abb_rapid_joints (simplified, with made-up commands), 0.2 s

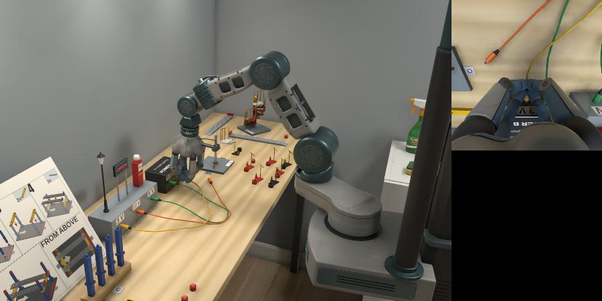R joints 41 -32 28 98 0 50 -47, 605 -182 47, 7 -1 -100, 80 60 5, 3, tips 0 -9 159, 9 0 159, 0 13 156, -14 0 156. Torso joints 522. Base. Camera 145 1154 780, 22 -89 -41, -97 -25 2
MoveAbsJ [41.5,-31.7,28.1,98.0,-0.1,49.6,-46.7], v10, fine, tool0;
g_MoveTo 3.1;
Set_thumb [0.0,-8.6,158.9];
Set_index [8.8,0.0,159.2];
Set_middle [0.0,13.5,155.6];
Set_ring [-13.6,0.0,155.7];
Set_torso [521.7];
Set_base [0.0,0.0,0.0];

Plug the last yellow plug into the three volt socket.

MoveAbsJ [41.0,-31.2,28.7,96.5,-0.1,50.2,-46.8], v30, fine, tool0;
g_MoveTo 0.0;
Set_thumb [0.0,19.3,140.0];
Set_index [-29.2,0.0,129.3];
Set_middle [0.0,-16.4,134.6];
Set_ring [16.2,0.0,134.7];
